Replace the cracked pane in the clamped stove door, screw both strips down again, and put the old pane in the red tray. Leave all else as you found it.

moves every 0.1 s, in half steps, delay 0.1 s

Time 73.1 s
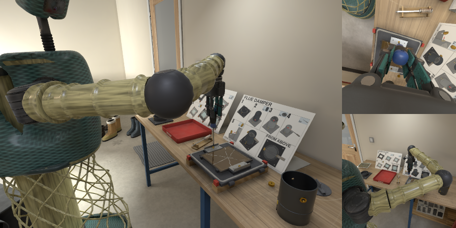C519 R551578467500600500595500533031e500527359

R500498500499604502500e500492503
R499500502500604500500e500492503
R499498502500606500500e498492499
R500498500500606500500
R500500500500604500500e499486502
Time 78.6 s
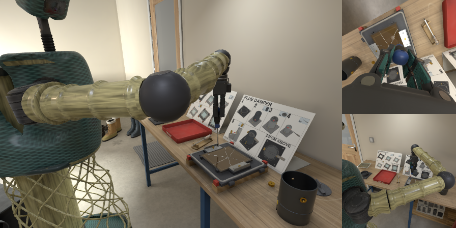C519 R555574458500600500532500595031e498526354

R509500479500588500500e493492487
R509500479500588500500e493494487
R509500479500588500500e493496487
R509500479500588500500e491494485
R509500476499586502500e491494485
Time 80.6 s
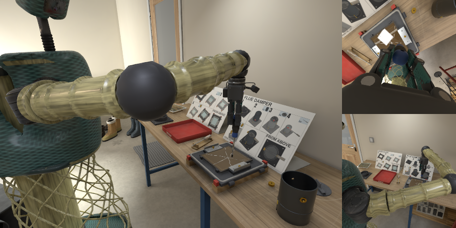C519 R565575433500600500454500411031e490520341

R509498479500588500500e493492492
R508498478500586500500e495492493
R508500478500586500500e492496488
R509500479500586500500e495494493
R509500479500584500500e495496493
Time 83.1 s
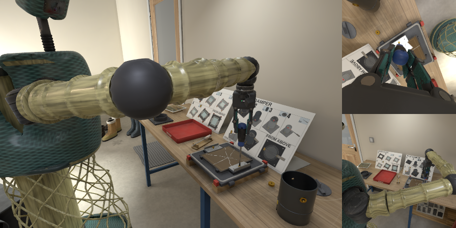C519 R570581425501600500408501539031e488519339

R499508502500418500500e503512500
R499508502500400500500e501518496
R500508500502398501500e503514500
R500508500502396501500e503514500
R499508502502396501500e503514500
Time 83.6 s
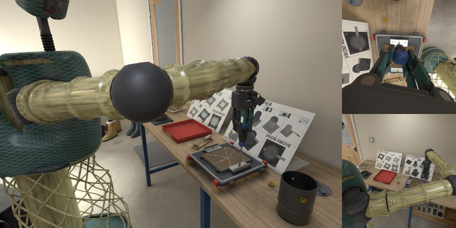C519 R571581425501600500404501471031e488521338

R499506502500396500500e503514500
R499506502499396502500
R500506500500398503500e500514497
R500506500500398503500
R498506499502396501500e501512498
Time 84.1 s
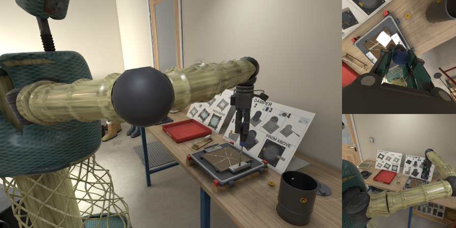C519 R571581425501600500469500405031e489523338

R497506500500396500500e501514498
R497506500500396500500
R499506502499396502500e503510503
R499506502499398502500
R500506500499398502500e500514497
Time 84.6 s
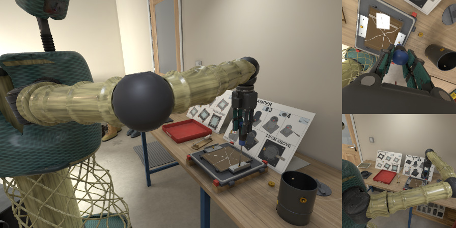C519 R570581425501600500560500420031e489525338

R498506499502396501500
R498506499502396501500e500510497
R498506499500396500500
R500506500499396502500e502510501
R500508500499398502500
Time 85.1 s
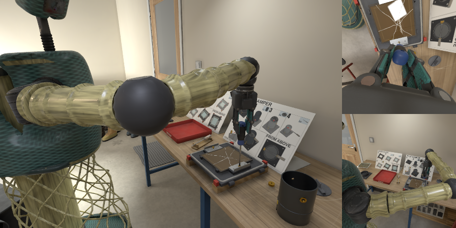C519 R570581425501600500600499504031e489526338

R500508500500398500500e503510503
R498508499500396500500e501516498
R500508500500396500500e500514497
R500508500500396500500e502506501
R500508500500396500500e502504501
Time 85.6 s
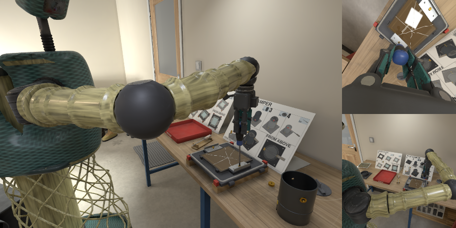C519 R570581425500600500554500584031e489529338

R500508500500398500500e500510497
R500508500500398500500e500510497
R500508500500396500500e502508501
R500508500500422500500e502508501
R500508500499464502500
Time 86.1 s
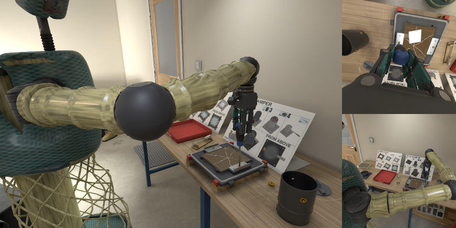C519 R570581425501600500463500593031e489530338

hold
hold
R500498500
R500490500502508501500
R500488500500544500500e498496499
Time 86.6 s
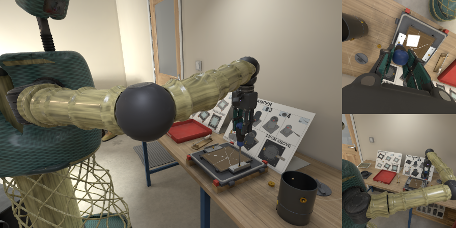C519 R570581425500600500448500586031e489530338

R499490502500582500500e500496500
R497496503500600500500e500494500
R500500503499604502500
R502500501499604502500e500494503
R502498501500604500500
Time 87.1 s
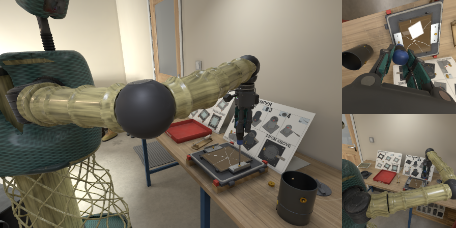C519 R570580425500600500517500599031e489528338

R499500502500604500500e498498499
R499498502500604500500
R499500502500604500500e500496500
R500498500500604500500e500498500
R498498499499604502500e498498499
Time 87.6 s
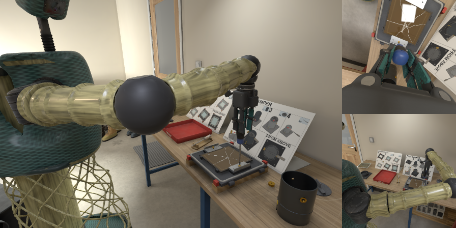C519 R571579425500600500591500541031e489526338

R500498500499604502500
R499498502500604500500e498492499
R499498502500604500500
R499500502500604500500e498498499
R500498503500606500500
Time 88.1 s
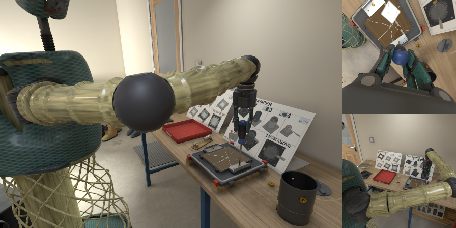C519 R570579425500600500585500447031e489524338

R499500502499606502500e502494504
R500498500499604502500
R500498500500604500500e498496499
R500498500500604500500
R500500500500604500500e498496499
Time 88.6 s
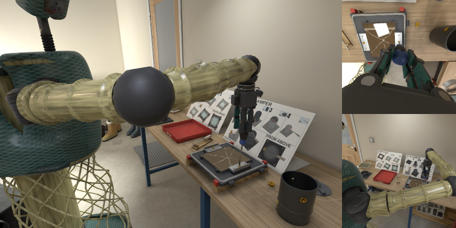C519 R571579425500600500503500400031e489523338

R499498502500604500500
R499500502500604500500e500490503
R499498502500598500500e500492503
R499504502500562500500
R500508500
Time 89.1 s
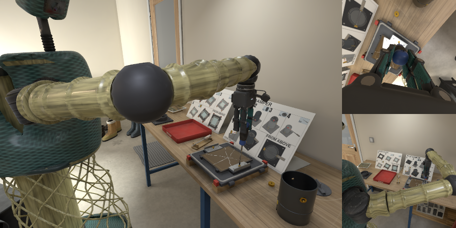C519 R571579425500600500420500440031e488520339

R500510500
R499508502500492500500
R499506502500456500500e503512500
R499506502500418500500
R500506500500398500500e501514498
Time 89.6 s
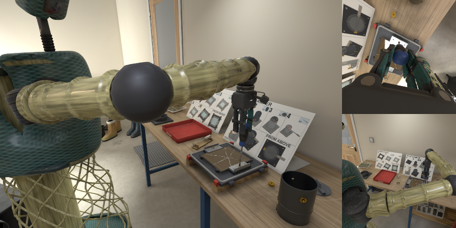C519 R571581425501600500422500437031e488521338

R500506500500394500500
R500506500500394500500e503516500
R500506500499394502500
R500506500500394500500e501512498
R499506502500394500500
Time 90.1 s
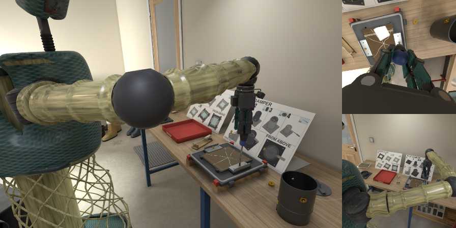C519 R571581425500600500507500400031e489523338

R499506502500394500500e501514498
R500506500500394500500
R500506500500394500500e500514497
R498506499500394500500
R500506500500392500500e502508501
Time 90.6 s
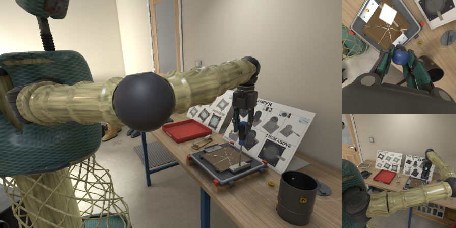C519 R571581425500600500587500450031e489525338

R500506500500392500500e503510503
R499504502500394500500e503510503
R500504500500394500500e500512497
R500504500500394500500
R500504500500394500500e500510497
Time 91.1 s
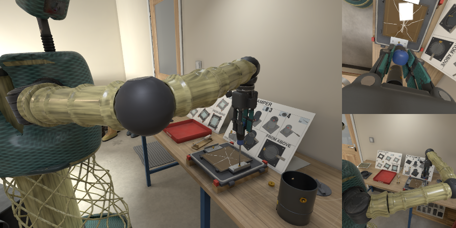C519 R571581425500600500590500545031e489527338

R500504500500394500500
R500504500500394500500e500508500
R500504500500394500500
R500504500500394500500e498512496
R500504500500394500500
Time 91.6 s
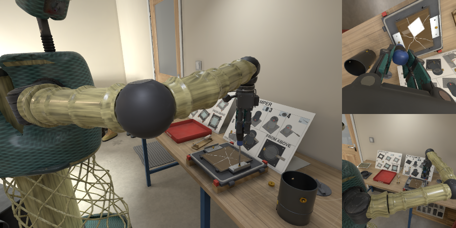C519 R571581425500600500513500599031e489528338

R500504500500400500500e502508501
R499504502500438500500
R499504502500476500500
hold
hold
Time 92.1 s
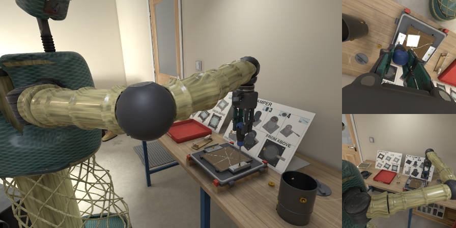C519 R571581425500600500448500586031e489529338

R500496500
R500486500500508500500
R500486500500544500500e500494500
R499492502500582500500e500496500
R499500502500600500500e500496500
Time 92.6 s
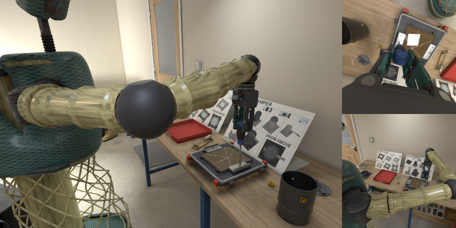C519 R571579425500600500460500592031e489529338

R499500502500604500500
R499498502500604500500e498496499
R499498502500604500500
R500500500500604500500e498496499
R500498500500604500500
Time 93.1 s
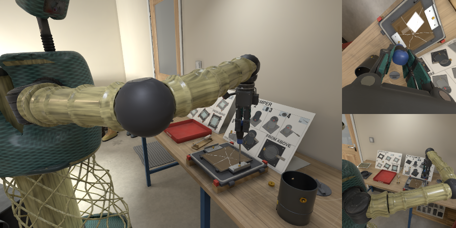C519 R570579425500600500553500585031e489527338

R499498502499606502500e502494504
R499496502499606502500
R499500502500604500500e500496500
R499498502500604500500
R500500500500604500500e498498499
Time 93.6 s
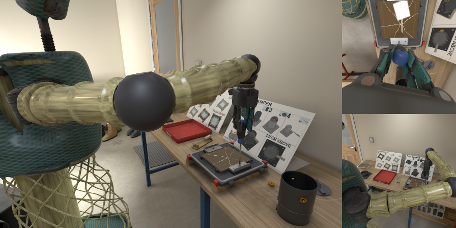C519 R571579425500600500600500503031e489525338

R502498501500604500500
R499500502500604500500e498496499
R499498502500604500500
R499498502500604500500e498496499
R500496500500604500500
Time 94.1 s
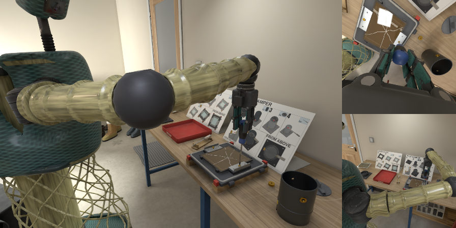C519 R571579425500600500558500419031e489523338

R500500500500604500500e500490503
R499498502500604500500e500492503
R499500502500606500500e498496499
R500498500500606500500
R500498500500604500500e500490503
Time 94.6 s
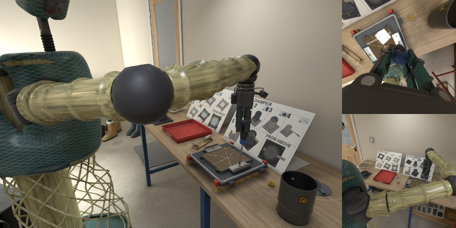C519 R571579425500600500465500407031e488521338

R499498502500596500500
R499504502500560500500
R499508502500522500500e500508497
R499512502e501514498
R500512500500494500500
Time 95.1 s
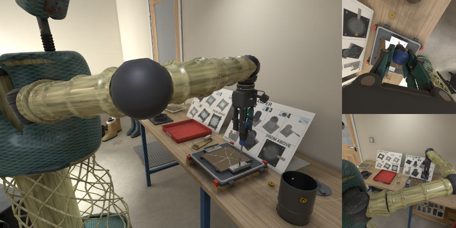C519 R571580425500600500414500448031e488519339

R500506500500456500500
R499506502500416500500e501510498
R499506502500398500500
R500506500500394500500e503514500
R500506500502394501500
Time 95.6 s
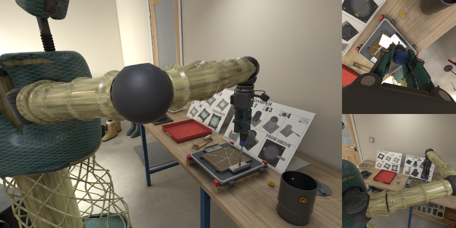C519 R571581425501600500450500413031e488521338

R500506500500394500500e503516500
R499506502500394500500
R500506500500394500500e501514498
R500506500500394500500
R500506500500394500500e503508503
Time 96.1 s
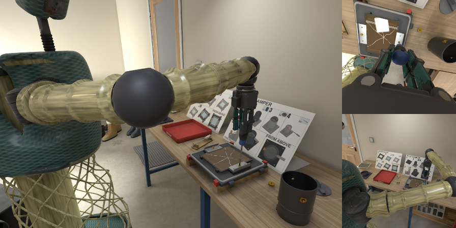C519 R571581425501600500544500410031e489524338

R500506500500394500500e501514498
R500506500500394500500
R500506500500394500500e503508503
R499506502500394500500e503510503
R499506502500392500500e500514497
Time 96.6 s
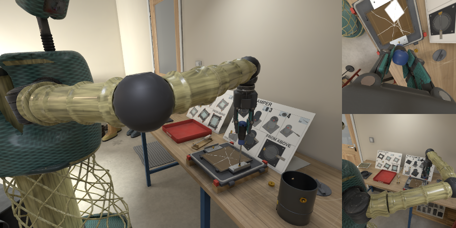C519 R571580425500600500599500487031e489525338

R500506500500392500500
R500506500500394500500e502508501
R500506500500394500500e500514497
R500504500500394500500
R500504500500394500500e500510497
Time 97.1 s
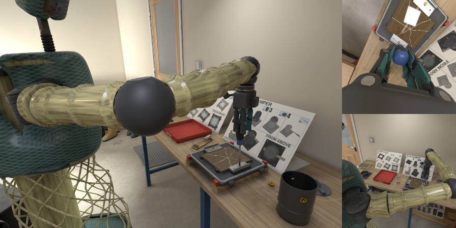C519 R570580425500600500566500575031e489527338

R500504500500394500500
R500504500500394500500e502508501
R500504500500394500500
R499504502500400500500e502508501
R500504500500436500500
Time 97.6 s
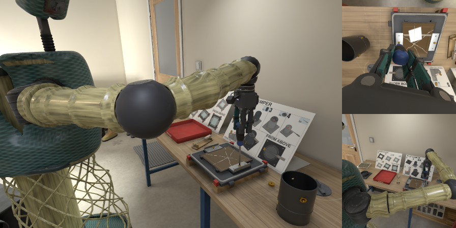C519 R571580425500600500474500597031e489528338

hold
hold
hold
R499496502
R499488502500506500500
R500486500500542500500e498494499
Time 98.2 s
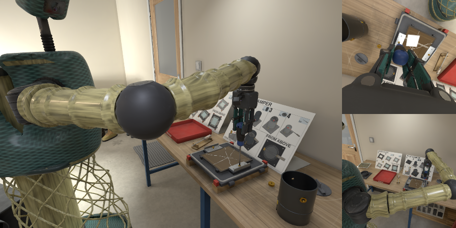C519 R571580425500600500449500586031e489529338

R499492502500582500500e500498500
R499498502500600500500e498494499
R500500503500604500500e500490503
R500498500500604500500e498494499
R499498502500604500500
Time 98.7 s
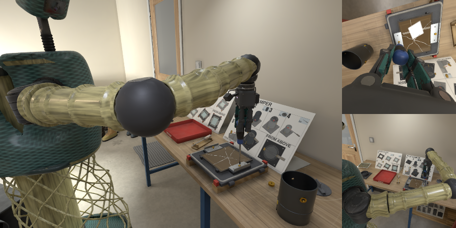C519 R571579425500600500516500599031e489527338

R499496502500604500500e498494499
R499498502499604502500
R500500500499604502500e502494504
R500498500500604500500e500498500
R499500502500606500500
